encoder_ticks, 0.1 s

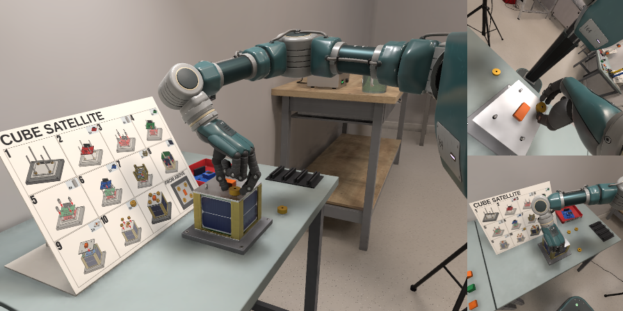R joints 95 27 -102 85 127 -99 -121, 460 -56 127, 0 2 -100, -100 5 0, 25, tips 15 27 124, 23 66 125, 6 67 125, -10 41 65, -21 40 59. Torso joints 628. Base. Camera 269 620 420, 26 -91 -31, -96 -27 -1
3130,2354,889,3011,3498,918,673,25,15,27,124,23,66,125,6,67,125,-10,41,65,-21,40,59,628,0,0,2048

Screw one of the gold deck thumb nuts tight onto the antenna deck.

3157,2282,847,3014,3423,829,439,25,15,27,124,23,66,125,6,67,125,-10,40,66,-21,40,59,630,0,0,2048
